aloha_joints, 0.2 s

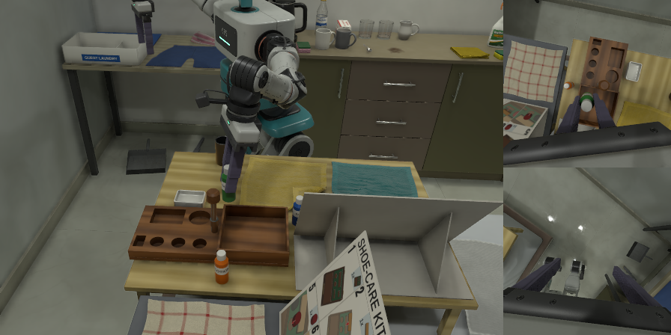R joints 131 46 -104 108 -59 97 -120, 390 -204 257, 0 0 -100, 0 -100 0, 128. L joints 92 67 -40 39 -125 113 -44, 422 696 226, 17 -3 -98, -13 -99 0, 31. Torso joints 258. Base. Camera 718 1435 809, -36 -75 -56, -91 42 2
[1.599, 1.171, -0.702, 0.685, -2.190, 1.978, -0.764, 0.24, 2.287, 0.806, -1.822, 1.876, -1.024, 1.692, -2.099, 1.00, 0.258, 0.000, 0.000, 0.000]

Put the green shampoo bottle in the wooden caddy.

[1.617, 1.059, -0.727, 0.580, -2.225, 1.904, -0.719, 0.22, 2.287, 0.806, -1.822, 1.877, -1.023, 1.692, -2.098, 1.00, 0.258, 0.000, 0.000, 0.000]
